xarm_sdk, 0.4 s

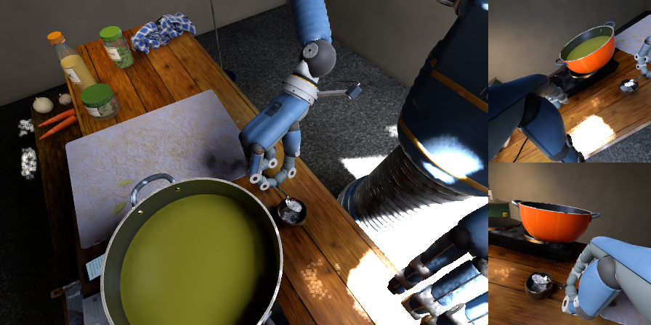R 750 -112 45, 19 40 -90, 98 -8 18, 0, tips 29 62 176, 34 84 178, 11 71 104, -18 68 93. L 643 213 189, 0 0 -100, -100 0 0, 154, tips 27 17 196, 37 -167 198, 7 -168 200, -22 -169 194. Camera 958 172 649, -24 -52 -82, -87 50 -6
right.set_servo_cartesian([750.5, -111.5, 45.0, 168.7, -23.9, 90.2])
right.set_gripper_position(0)
right.move_thumb(29.3, 62.0, 176.2)
right.move_index(33.9, 84.3, 178.4)
right.move_middle(11.3, 70.8, 104.3)
right.move_ring(-18.4, 68.2, 92.7)
left.set_servo_cartesian([642.7, 213.4, 189.4, 179.9, 0.0, -90.1])
left.set_gripper_position(850)
left.move_thumb(26.5, 17.3, 196.4)
left.move_index(37.1, -167.1, 198.5)
left.move_middle(7.1, -167.7, 199.6)
left.move_ring(-22.0, -168.6, 193.7)

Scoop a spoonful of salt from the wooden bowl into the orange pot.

right.set_servo_cartesian([750.4, -111.0, 46.5, 168.9, -24.4, 90.1])
right.move_thumb(29.4, 64.9, 175.1)
right.move_index(33.6, 82.4, 177.4)
right.move_middle(11.3, 70.8, 107.4)
right.move_ring(-18.4, 66.9, 94.9)
left.set_servo_cartesian([642.9, 213.9, 189.2, 180.0, 0.0, -90.1])
